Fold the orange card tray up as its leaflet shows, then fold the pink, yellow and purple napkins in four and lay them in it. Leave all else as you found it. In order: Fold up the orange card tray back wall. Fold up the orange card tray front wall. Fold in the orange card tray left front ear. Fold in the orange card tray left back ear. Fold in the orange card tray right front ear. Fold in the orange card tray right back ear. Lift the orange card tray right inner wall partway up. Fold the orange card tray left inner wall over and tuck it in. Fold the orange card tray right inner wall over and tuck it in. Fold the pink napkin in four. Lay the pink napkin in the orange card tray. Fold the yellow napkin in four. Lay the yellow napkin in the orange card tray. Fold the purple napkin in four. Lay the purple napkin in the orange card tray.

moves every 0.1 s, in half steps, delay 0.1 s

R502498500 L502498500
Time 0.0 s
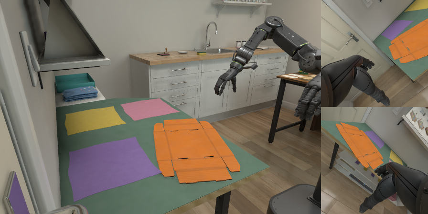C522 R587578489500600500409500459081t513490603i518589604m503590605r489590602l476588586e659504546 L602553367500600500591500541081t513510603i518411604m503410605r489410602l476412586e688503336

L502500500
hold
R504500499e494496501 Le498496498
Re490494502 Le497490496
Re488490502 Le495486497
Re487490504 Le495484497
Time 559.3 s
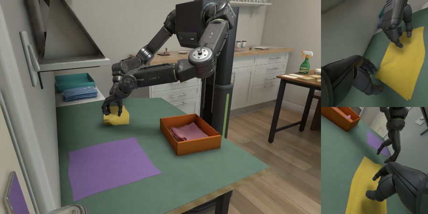C522 R450597499499600496496496400019t513518604i513561605m505536562r492534556l482532550e480546592 L449595464493600501593507464040t512486605i518434605m503434605r490434602l477433592e544534444

R535508492504460499500 L520488497499536496500
R533514492504462499500 L520490497499536496500
R530524495504466499500 L520490497500534498500
R520530497502476500500 L516492499500530498500
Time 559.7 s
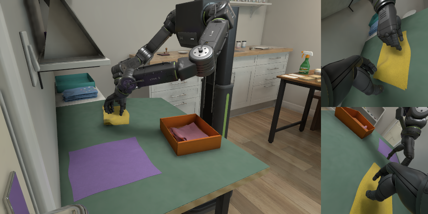C522 R456600497500600498520498402019t513518604i513561605m505536562r492534556l482532550e479545588 L452593463496600502584505445040t512486605i518434605m503434605r490434602l477433592e544532442

R512530500500486500500 L512492500500524498500
R506520501 L508494501
R504510501
hold
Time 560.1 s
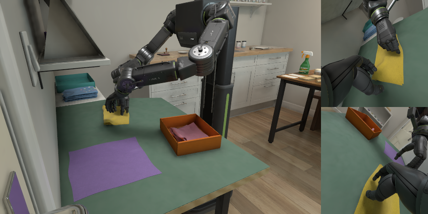C522 R458604497500600498528498404019t513518604i513561605m505536562r492534556l482532550e480546585 L454592463497600503576504435040t512486605i518434605m503434605r490434602l477433592e544531442

R503500504500500500500
hold
hold
R500498502
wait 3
R500498500
hold
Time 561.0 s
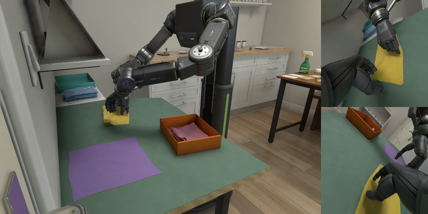C522 R458605497500600498528498404019t513518604i513561605m505536562r492534556l482532550e480546585 L454592463497600503576504435040t512486605i518434605m503434605r490434602l477433592e544531442

hold
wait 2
Lt500503500i499497501m500504498r500501499
Lt500510501i498489502m500517489r500512495l501505500
Lt500518500i496483500m501524476r501528480l503522493
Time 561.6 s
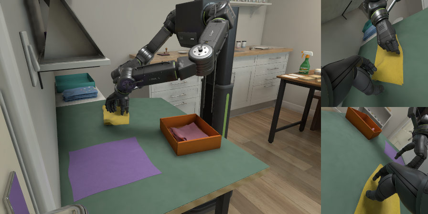C522 R457605497500600498528498404019t513518604i513561605m505536562r492534556l482532550e480546584 L454592463497600503576504435041t512488605i517432606m503437604r490435602l477433592e544531442

Lt501520498i496483498m502524465r502530464l506534476
Lt501515498i497487497m502513469r502520461l504528463
Lt500508498r501506473l502513466
Ll500502483
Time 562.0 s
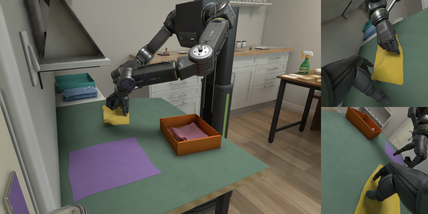C522 R457605497500600498528498404019t513518604i513561605m505536562r492534556l482532550e480546584 L454592463497600503576504435059t513509604i513412604m505463567r492467563l482468563e544531442

Lm500500497r500499497
Lr500500499l501500498
R503506504 Lr500500499
R505512503502500500500
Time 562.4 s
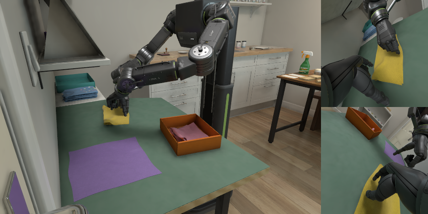C522 R457605497500600498528498404019t513518604i513561605m505536562r492534556l482532550e480546584 L454592463497600503576504435061t512510603i513410604m505463562r492466556l482468552e544531442

hold
hold
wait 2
R500500502
R500504502
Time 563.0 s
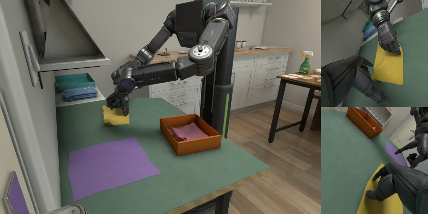C522 R458606497501600499528499404019t513518604i513561605m505536562r492534556l482532550e480546584 L454592463497600503576504435061t512510603i513410604m505463562r492466556l483468551e544531442

hold
R502500502
hold
R502500502
hold
R502502502
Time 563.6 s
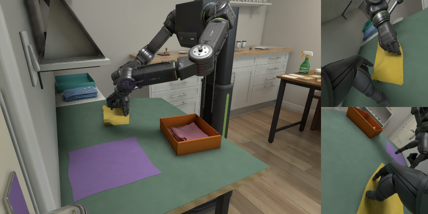C522 R458607497501600499528499404019t513517604i513561605m505536562r492534556l482532550e481546584 L454592463497600503576504435061t512510603i513410604m505463562r492466556l483468551e544531442

hold
hold
Rt500501500
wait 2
R507500503 L502498510500506500500t500490502i499506502l500499499
R513500504 L499500518500512500500t500484502i499511502
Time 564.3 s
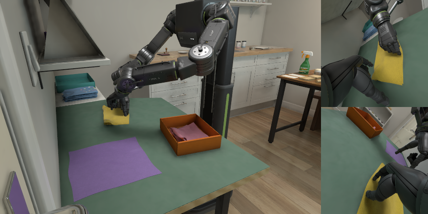C522 R458607497500600500528499404019t512517604i513561605m505536562r492534556l482532550e481546583 L454592463497600503576504435060t512510603i513411604m505463562r492466556l483468551e544531442

R521500507t501501500 L497500531498522498500t500484501i500512501
R528500509i500499500 L497502541498528498500t500489500i500511500
R530500511 L498502547498532498500t500491499i500510499
R530500511 L496504549498532498500t500493500i500512500
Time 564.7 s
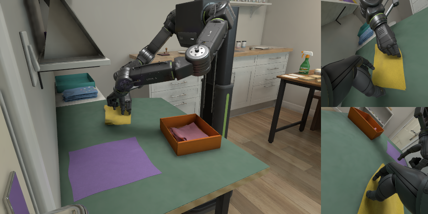C522 R461607498500600500528499404018t512518604i513561605m505536562r492534556l482532550e481547585 L454592468498600502567503425036t512493605i512425605m505463562r492466556l482467550e541531444

R532502511t502500500 L496504547498530498500t500493500i500512500
R532502511 L496506549498528498500t500497500i500505500
R532502511 L496508547500526500500t500498500i500505500
R532502509 L496510547500522500500t500497500
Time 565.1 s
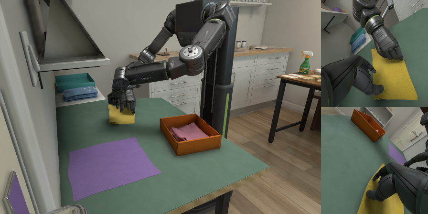C522 R466607499500600499528499404018t512518604i513561605m505536562r492534556l482532550e483549589 L453594476499600501552502415023t512486605i512437605m505463562r492466556l482467550e536532448

R532502509i499500500 L496510545500520500500t500501500i500501500
R532502511t503499501i500501500 L496512545498520500500t501495499i501505499m500500499r500500499
R532502511 L496512545498520500500t500498500i500501500m500500501r500499500e468498528
R532502511 L496512545498522500500t500496500i500503500m500500501
